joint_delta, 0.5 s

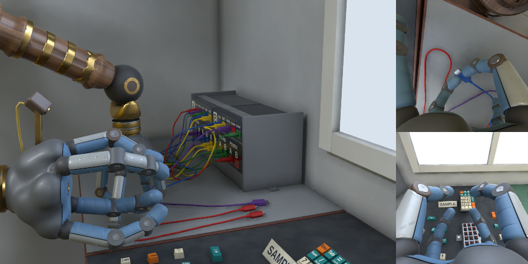R joints 79 89 -138 132 -58 -54 -97, 636 -303 1010, 96 26 -8, 13 -70 -70, 55, tips 0 -37 179, 37 0 179, 0 37 179, -37 0 178. L joints -77 91 119 113 -80 -63 -42, 533 14 828, 0 0 -100, -100 8 0, 10, tips 0 14 161, 129 0 170, 0 -16 161, -131 0 168. Torso joints 335. Base. Camera 727 -830 1209, -5 97 -23, 100 5 -3

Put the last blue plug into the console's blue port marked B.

R499497498496497500501499t500500500i500500500m500500500r500500500 L521549436536438458552490t500486488i490500505m500523481r510500507 T503 B500500500
